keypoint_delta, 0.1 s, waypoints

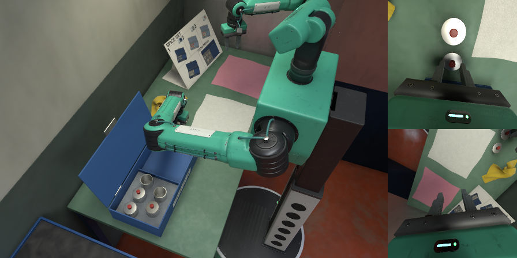R 177 915 1232, 0 100 -1, -95 0 -31, 44. L -91 1241 998, 0 100 -1, 93 0 -37, 36. Base. Camera 2135, -1 78 62, 100 1 0

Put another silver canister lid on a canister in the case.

R500500500500499499499500500 L499513498501500501501500501 B501500500
